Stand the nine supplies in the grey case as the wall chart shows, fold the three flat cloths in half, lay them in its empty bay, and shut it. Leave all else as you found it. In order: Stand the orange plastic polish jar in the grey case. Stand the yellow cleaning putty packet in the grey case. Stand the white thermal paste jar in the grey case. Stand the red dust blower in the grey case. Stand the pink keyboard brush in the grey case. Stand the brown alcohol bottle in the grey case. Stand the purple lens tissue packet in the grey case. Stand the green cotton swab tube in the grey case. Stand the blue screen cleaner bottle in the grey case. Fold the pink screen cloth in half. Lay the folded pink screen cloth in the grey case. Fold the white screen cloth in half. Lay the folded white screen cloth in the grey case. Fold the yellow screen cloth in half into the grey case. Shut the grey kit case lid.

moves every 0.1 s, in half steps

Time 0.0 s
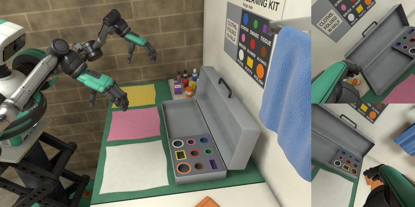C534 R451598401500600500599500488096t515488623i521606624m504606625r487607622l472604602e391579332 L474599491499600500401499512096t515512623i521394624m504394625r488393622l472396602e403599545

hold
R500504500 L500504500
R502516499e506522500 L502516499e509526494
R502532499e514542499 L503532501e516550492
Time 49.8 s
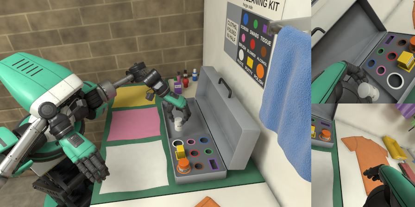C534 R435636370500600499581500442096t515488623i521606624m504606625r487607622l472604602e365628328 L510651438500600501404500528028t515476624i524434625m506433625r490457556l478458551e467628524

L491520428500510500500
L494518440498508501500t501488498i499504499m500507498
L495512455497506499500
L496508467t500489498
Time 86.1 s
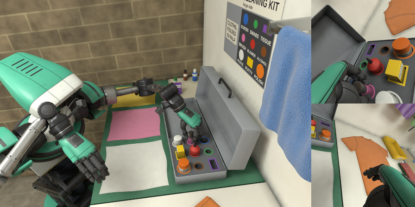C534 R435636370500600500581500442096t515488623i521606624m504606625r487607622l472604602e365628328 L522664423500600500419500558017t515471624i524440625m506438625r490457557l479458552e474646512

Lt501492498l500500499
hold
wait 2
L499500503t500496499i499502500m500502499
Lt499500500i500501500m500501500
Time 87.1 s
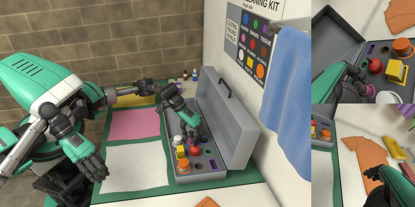C534 R435636370500600500581500442096t515488623i521606624m504606625r487607622l472604602e365628328 L522664424500600500419500558022t515473624i524438625m507436625r490457556l478458551e474646512

Lt500508500i500490500m500491500r500500503l500501503
Li500489500m500490500r500501504
Ll501502506
Lr500502504
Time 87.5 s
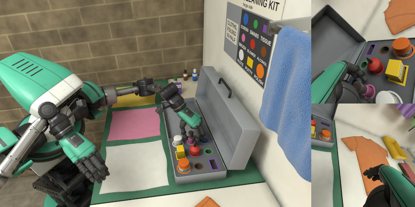C534 R435636370500600500581500442096t515488623i521606624m504606625r487607622l472604602e365628328 L522664424500600500419500558040t515481624i524427625m507426625r490458560l478460555e474646512

Lr500502504l500500503
Ll500500502
Lr500500502
Lr500500502
Ll500500501
hold
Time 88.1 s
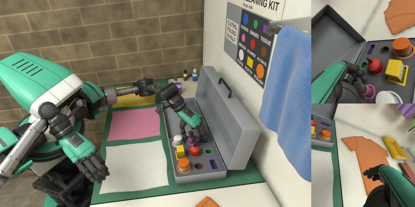C534 R435636370500600500581500442096t515488623i521606624m504606625r487607622l472604602e365628328 L522664423500600500419500558041t515482624i524426625m507425625r490460565l478461559e474646512

hold
L500484500
L500468500
L498450501
L498436501
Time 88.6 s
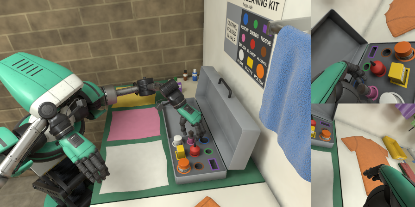C534 R435636370500600500581500442096t515488623i521606624m504606625r487607622l472604602e365628328 L522658424500600500419500558041t515482624i524426625m507425625r490460566l478461559e474644511

L497430510
L497432525502496499500
L495448547503484501500
L492468568504474500500
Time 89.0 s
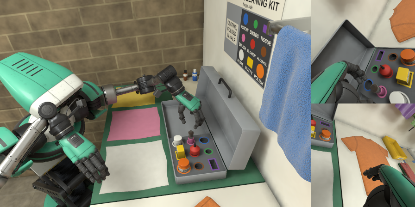C534 R435636369500600500581500442096t515488623i521606624m504606625r487607622l472604602e365628328 L521645429500600501416500555041t515482624i524426625m507425625r490460566l478461559e475640510

L492488583506468500500
L491494592506468498500
L490498594506468500500e470492561
L490498594506468500500
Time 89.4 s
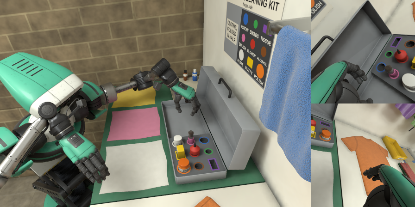C534 R435636370500600500581500442096t515488623i521606624m504606625r487607622l472604602e365629328 L520643447500600504406499534041t515482624i524426625m507425625r490460566l478461559e470639521

L490498594506468500500
L491500596506468500500
L491500596506468500500
L490498594506468500500
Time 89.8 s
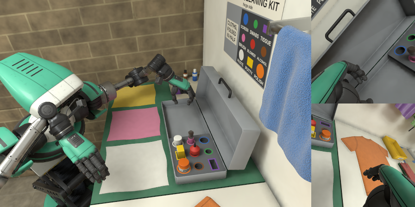C534 R435636370500600500581500442096t515488623i521606624m504606625r487607622l472604602e365629328 L518643467500600508401499512041t515482624i524426625m507425625r490460566l478461559e463638532

L490498594506468500500
L492498594506466500500
L494498595506466500500
L497498596506468500500
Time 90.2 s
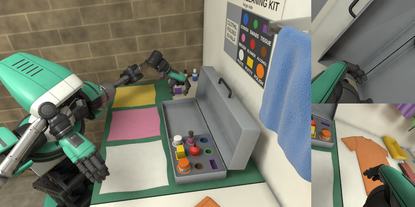C534 R435636370500600500581500442096t515488623i521606624m504606625r487607622l472604602e365629328 L516643486498599512401500487041t515482624i524426625m507425625r490460566l478461559e455637541

L502500596507472502500
L506500597508476503500
L512500596510480504500
L518502594510484504500
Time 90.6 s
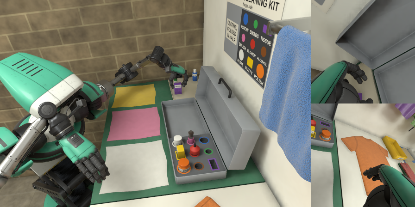C534 R435636370500600500581500442096t515488623i521606624m504606625r487607622l472604602e365629328 L517643507494598516405499470041t515482624i524426625m507425625r490460566l478461559e447637547

L520502595510484504500
L523502596510484504500
L523502596510484504500
L523504596510484504500
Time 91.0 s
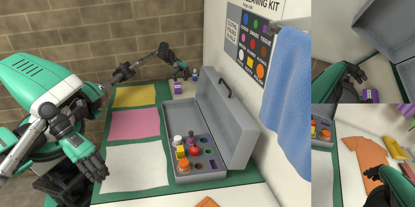C534 R435636370500600500581500442096t515488623i521606624m504606625r487607622l472604602e365629328 L522644527488597522409498459041t515482624i524426625m507425625r490460566l478461559e444636549

L521502597510484504500e499506503
L522502594510484504500e504506499
L522500594510484503500
L523504596512484504500
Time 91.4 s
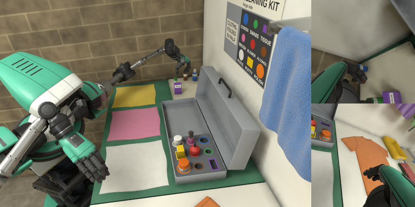C534 R435636370500600500581500442096t515488623i521606624m504606625r487607622l472604602e365628328 L526644547482595526414497449041t515482624i524426625m507425625r490460566l478461559e444636549

L523502596512484504500
L525504596512484504500
L525510591510486503500
L526520587507488502500
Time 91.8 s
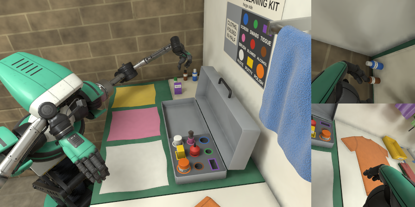C534 R435636370500600500581500442096t515488623i521606624m504606625r487607622l472604602e365628328 L531645567475592530421498439041t515482624i524426625m507425625r490460566l478461559e448636547

L525528574
L522532560504498499500
L517528543
L512522530
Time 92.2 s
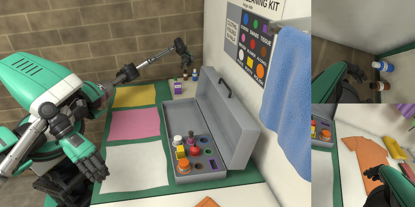C534 R435636370500600500581500442096t515488623i521606624m504606625r487607622l472604602e365628328 L535651580474591531423499436041t515482624i524426625m507425625r490460566l478461559e450637545

L508512514
hold
hold
L500498500
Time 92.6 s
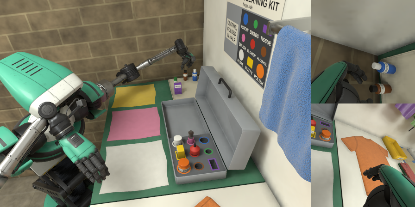C534 R435636370500600500581500442096t515488623i521606624m504606625r487607622l472604602e365628328 L536653582474591531423500437041t515482624i524426625m507425625r490460566l478461559e450637545

hold
L501504502
L501512504
L502522506500502500500
L502526506
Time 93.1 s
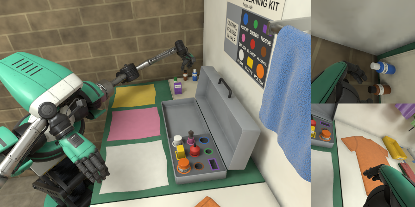C534 R435636370500600500581500442096t515488623i521606624m504606625r487607622l472604602e365628328 L537656583474591532422500437041t515482624i524426625m507425625r490460566l478461559e449637545

L501530504
L500530500
L499530498
L498528501
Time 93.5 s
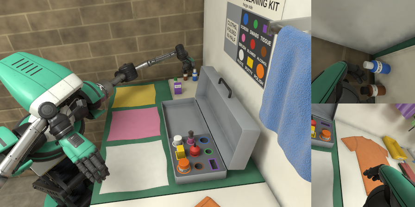C534 R435636370500600500581500442096t515488623i521606624m504606625r487607622l472604602e365628328 L537662583474591532422500437041t515482624i524426625m507425625r490460566l478461559e447637547

L500524500
L500518500
hold
hold
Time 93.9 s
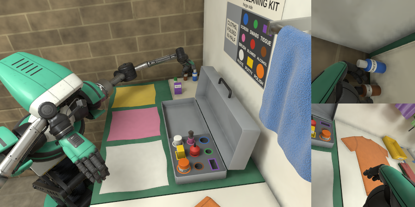C534 R435636370500600500581500442096t515488623i521606624m504606625r487607622l472604602e365628328 L537666583474591532422500437041t515482624i524426625m507425625r490460566l478461559e446637547

hold
Lt500495500i500505500m500505500
hold
Lt500495500i500505500m500505500
Lt500496500i500505500m500505500
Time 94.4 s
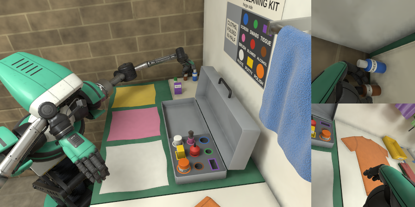C534 R435636370500600500581500442096t515488623i521606624m504606625r487607622l472604602e365628328 L537666583475591532422500437031t515477624i524431625m507430625r490460566l478461559e446637547

Lt500496500i500505500m500505500
L500500500t500496500i500505500m500505500
Lt500495500i500505500m500505500
Lt499500500i500505500m500501500
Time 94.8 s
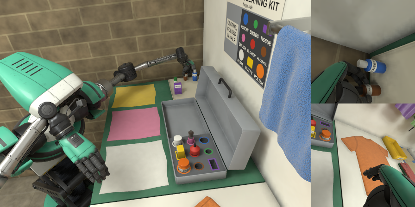C534 R435636370500600500581500442096t515488623i521606624m504606625r487607622l472604602e365628328 L537666583475591532422500437023t515474625i524436625m507435626r490460566l478461559e446637547

Li500505500
Lt500494499i499501500m499503499
Lt501488497i499502499m499505498r500499498l501500498
Lt502488497r500500497
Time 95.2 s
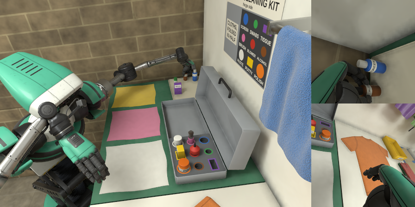C534 R435636370500600500581500442096t515488623i521606624m504606625r487607622l472604602e365628328 L537666583475591532422500437021t515473625i524438626m506436626r490460565l479461559e446637547

Li499504498m500506498r500500497l501500497
Li499505498r500500497
Lr500500497l500500498
Lt500490498r500500497l500500498
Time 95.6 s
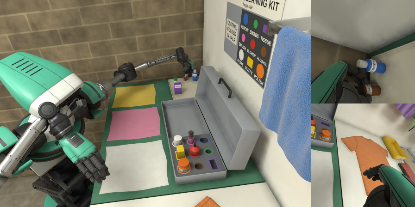C534 R435636370500600500581500442096t515488623i521606624m504606625r487607622l472604602e365628328 L537666583475591532422500437020t516472624i524438625m506436625r490460561l479460555e446637547

Lr500500497l500500498
L497492499t500489498r500499497l500499498
L497478497l500499498
L498458494l500499498
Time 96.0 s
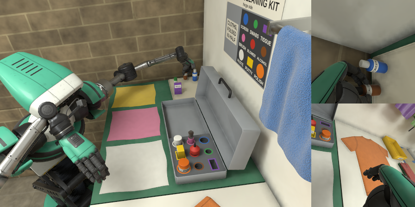C534 R435636370500600500581500442096t515488623i521606624m504606625r487607622l472604602e365628328 L537663583475591532422500437020t515472625i524438625m506436625r491459558l479459553e446637547

L497444488500498500500t501488497i499505499m500506498r499499499l500499498
L498444473500504500500
L499456449500516500500i499506499m500507498r499499499
L500472429500526500500t501487496i499506498r500499499
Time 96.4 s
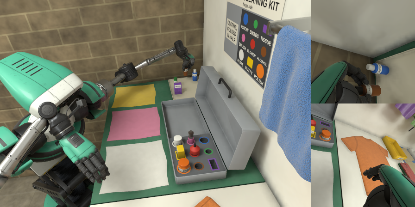C534 R435636370500600500581500442096t515488623i521606624m504606625r487607622l472604602e365628328 L537653575477591533418500443020t515472625i524438626m506436626r490458556l478459551e448636547

L499486416501532502500r500498499
L500494408501534502500m500507497
L501498405500532500500e492504507
L501498405498532501500
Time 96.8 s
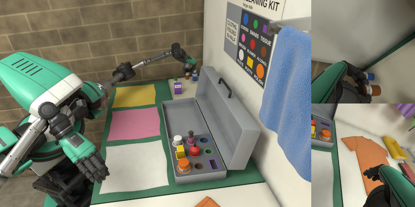C534 R435636370500600500581500442096t515488623i521606624m504606625r487607622l472604602e365628328 L537652556485591538407501463020t515472624i524438625m507436626r490457556l478458551e444636549

L499496406498534501500
L490496405498532501500
L479494403500526500500
L470492402500520500500
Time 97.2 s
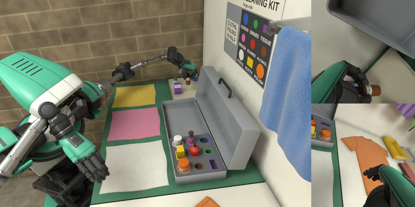C534 R435636370500600500581500442096t515488623i521606624m504606625r487607622l472604602e365628328 L534651537493591541401501483020t515472624i524438625m507436626r490457556l478458551e443636550

L464492403498518501500
L459492402498518501500
L457490403498518501500
L461490401498516501500
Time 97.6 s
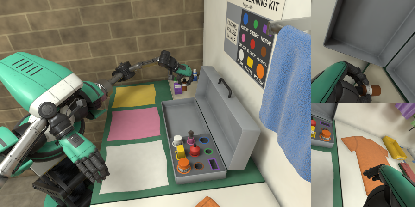C534 R435636370500600500581500442096t515488623i521606624m504606625r487607622l472604602e365628328 L526649517499591541400501496020t515472624i524438625m507436626r490457556l478458551e443636549

L465490400499516503500
L472490397499518503500
L481488398498518501500
L489486397498518501500
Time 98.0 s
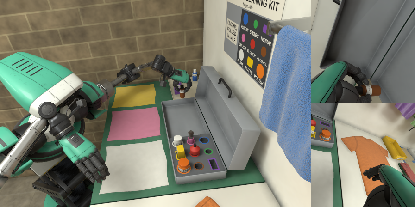C534 R435636370500600500581500442096t515488623i521606624m504606625r487607622l472604602e365628328 L521647496504591541400500509020t515472624i524438625m507436626r490457556l478458551e451637544

L494486397500518500500
L497484396500518500500
L497484396501518502500
L497484396500518500500e554502429
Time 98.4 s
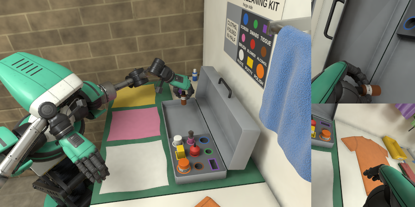C534 R435636370500600499581500442096t515488623i521606624m504606625r487607622l472604602e365628328 L521644474509591540402500522020t515472624i524438625m507436626r490457556l478458551e464640531

L497484396500518500500e546494430
L497484396500518500500
L497484396498520501500
L497488396500520500500
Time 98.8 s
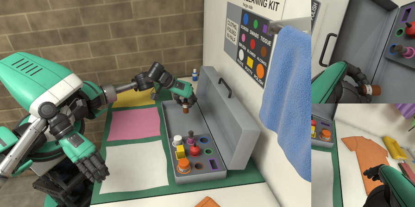C534 R435636370500600500581500442096t515488623i521606624m504606625r487607622l472604602e365628328 L521641452514591538406499534020t515472624i524438625m507436626r490457556l478458551e473638515

L499488395499518498500
L502490396499516498500
L504494397499516498500
L504498397500516500500t500487497m499507497e511486425
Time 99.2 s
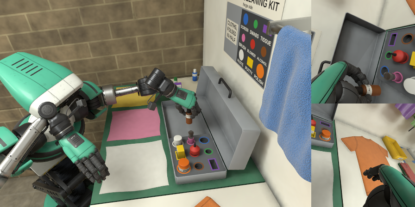C534 R435636370500600499581500442096t515488623i521606624m504606625r487607622l472604602e365628328 L521639431518591537411500545020t515472624i524438625m507436626r490457556l478458551e478637498

L506498395498514501500
L506498396497514499500
L506498396499514498500
L506500396499514498500
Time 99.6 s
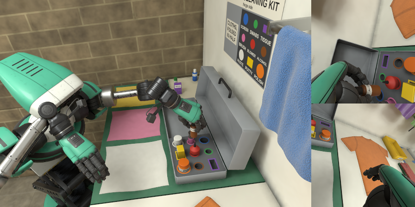C534 R435636370500600499581500442096t515488623i521606624m504606625r487607622l472604602e365628328 L523639409521591535416499554020t515472624i523439625m506437625r490457556l478458551e478634481

L508500396499516498500
L507512409497514499500
L506532429497510499500
L504552455499506498500
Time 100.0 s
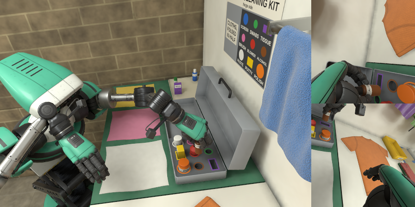C534 R435636369500600500581500442096t515488623i521606624m504606625r487607622l472604602e365628328 L524643391524591533420499560020t515472624i523439625m506437625r490457556l478458551e475633466

L503564480e503528503
L502562495
L501550502
L498530501
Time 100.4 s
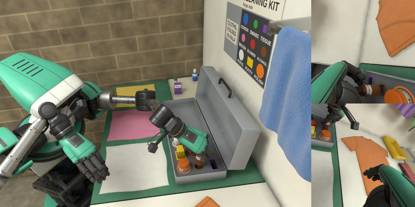C534 R435636369500600500581500442096t515488623i521606624m504606625r487607622l472604602e365629328 L524655390525591533421500561020t515472624i523439625m506437625r490457556l478458551e476638467

L498514501
hold
hold
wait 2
L495500498
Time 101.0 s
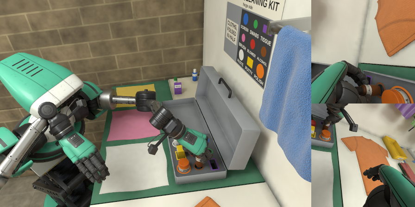C534 R435636369500600500581500442096t515488623i521606624m504606625r487607622l472604602e365629328 L524656390525591533421500561020t515472624i523439625m506437625r490457556l478458551e476640467

L495504498
L497508497
L500510500
L498510501
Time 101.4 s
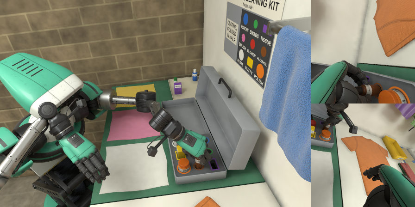C534 R435636369500600500581500442096t515488623i521606624m504606625r487607622l472604602e365629328 L524658389525591533421500561020t515472624i523439625m506437625r490457556l478458551e476640467

L498508501
L500508500
L500508500
L498510501
